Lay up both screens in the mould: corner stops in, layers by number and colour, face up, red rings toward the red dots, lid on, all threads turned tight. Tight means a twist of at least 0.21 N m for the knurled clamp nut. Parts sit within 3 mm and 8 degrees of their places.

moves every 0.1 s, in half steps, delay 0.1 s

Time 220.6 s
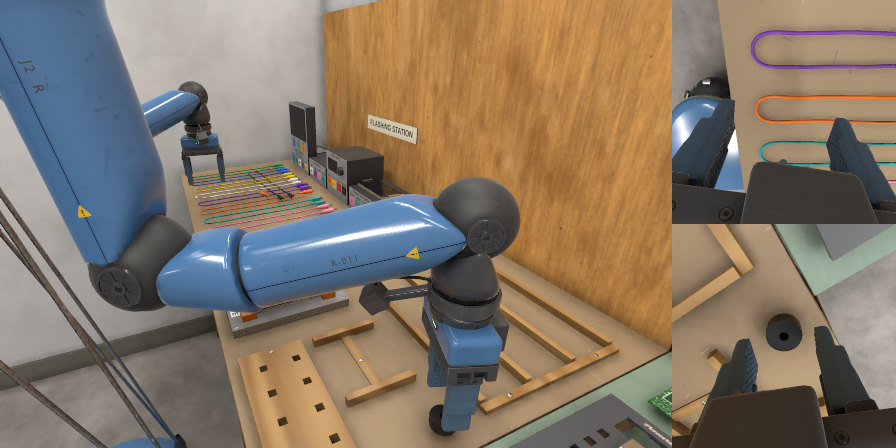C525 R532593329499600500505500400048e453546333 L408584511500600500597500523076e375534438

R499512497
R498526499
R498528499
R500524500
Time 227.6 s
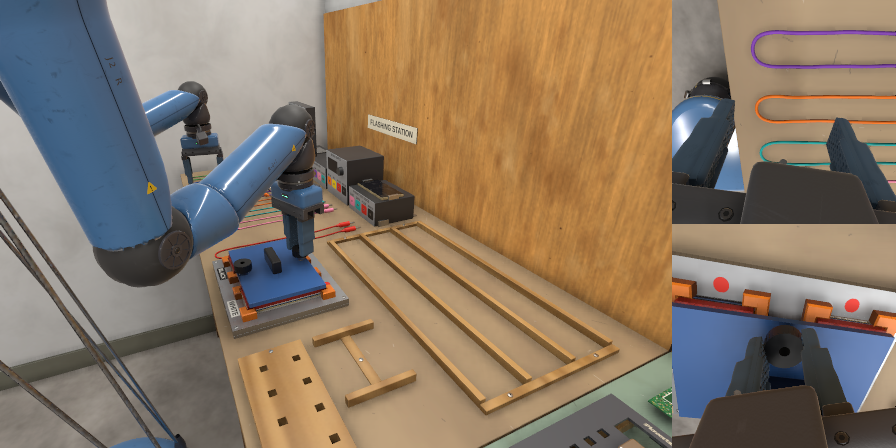C525 R483587414500600500561500421029e449546344 L408584511500600500597500523076e375534438

R500504500500618500500
R500504500500618500500
R500504500500620500500
R500504500500620500500
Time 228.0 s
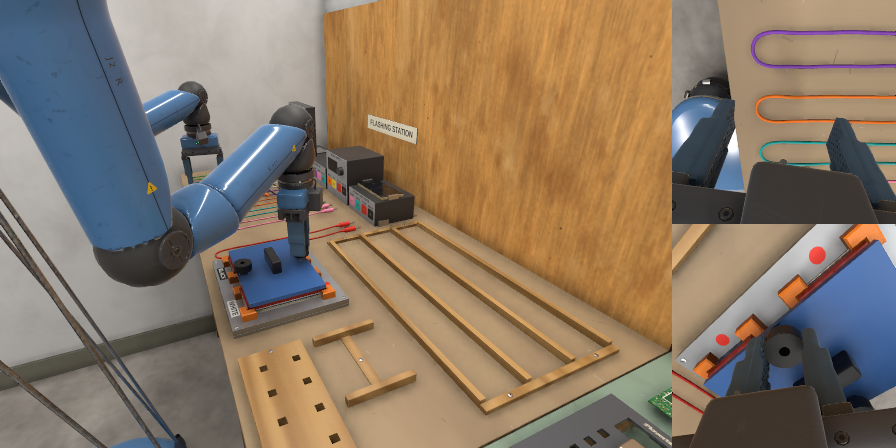C525 R483588414500600500476500403029e449546344 L408584511500600500597500523076e375534438

R500504500500620500500
R500504500500620500500
R500504500500618500500
R500504500500618500500
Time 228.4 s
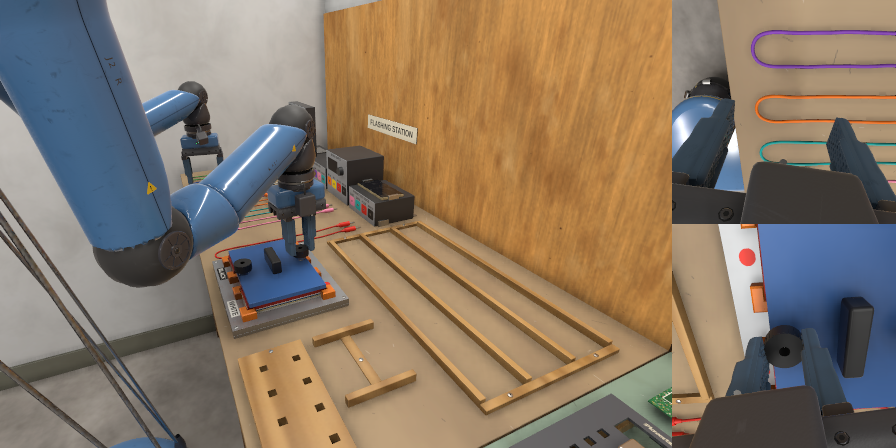C525 R483588414500600500409500459029e449546344 L408584511500600500597500523076e375534438

R500504500500612500510
R500504500500570500500
R500504500500524500500
hold
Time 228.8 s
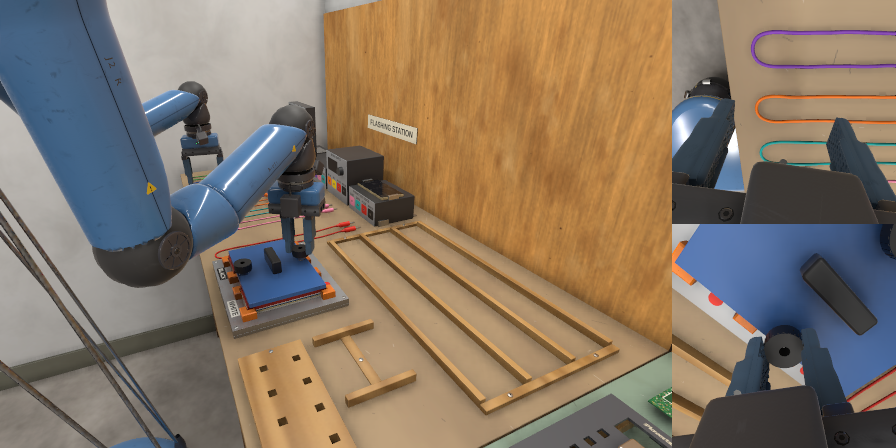C525 R483588414500600500402500521035e449546344 L408584511500600500597500523076e375534438

R500500500500492500500
R500498500500450500500
R500498500500406500500
R500498500500388500500
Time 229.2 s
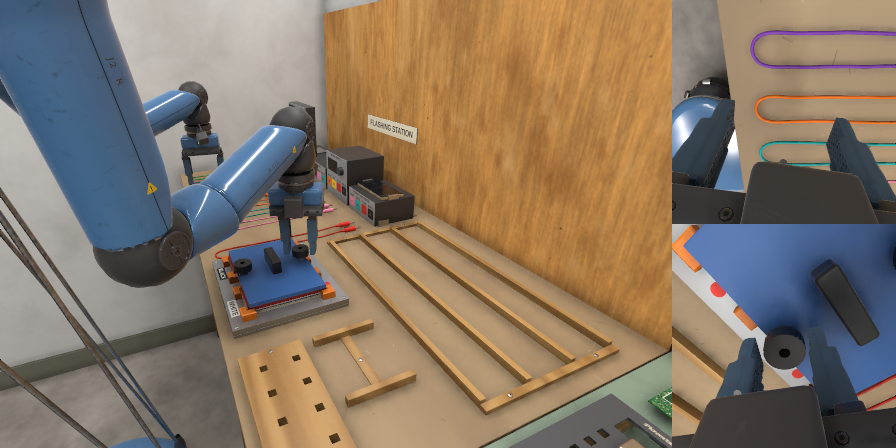C525 R483588414500600500400500495039e449546343 L408584511500600500597500523076e375534438

R500500500500384500500
R500500500500382500500
R500502500500382500500
R500502500500382500500
